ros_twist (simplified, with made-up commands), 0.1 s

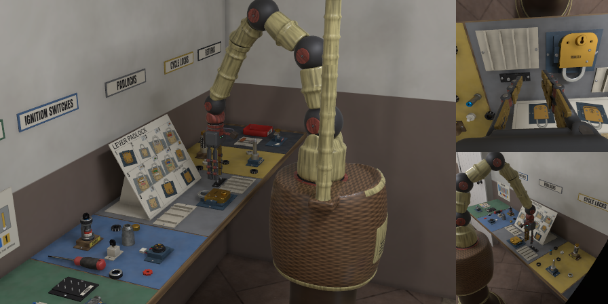R 491 -132 67, -1 1 -100, -2 100 1, 46. Base. Camera -412 1736 892, 39 -86 -34, -91 -41 0

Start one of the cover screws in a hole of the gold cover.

twist: {linear: {x: 0.046, y: -0.082, z: -0.064}, angular: {x: 0.00, y: 0.00, z: 0.00}}
gripper: {position: 0.016}
cmd_vel: {linear: {x: 0.000, y: 0.000}, angular: {z: 0.00}}
